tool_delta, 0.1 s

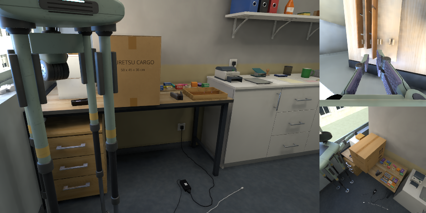R -887 376 1746, 6 86 51, 20 49 -85, 20. Base. Camera 1194, 1 33 94, 100 -2 0

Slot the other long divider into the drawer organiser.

R499504516500500501500 B500500500
